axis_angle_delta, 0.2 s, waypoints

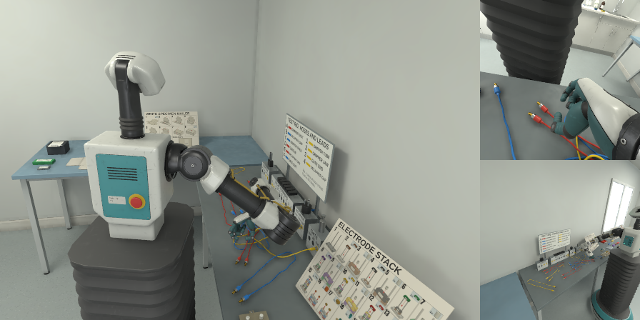R 211 -330 69, -41 -2 -91, -4 100 0, 14, tips 17 27 107, 17 67 108, 6 44 74, -10 40 66, -21 39 59. Base. Camera -847 -360 846, 93 5 -37, 6 -100 4

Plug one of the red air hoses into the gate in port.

position: 0.0 0.0 0.0; gripper: 1.4; thumb: 0.0 0.0 0.0; index: 0.0 0.0 0.0; middle: 0.0 0.0 0.0; ring: 0.0 0.0 0.0; little: 0.1 0.0 0.0
base: -0.8 -0.7 0.8
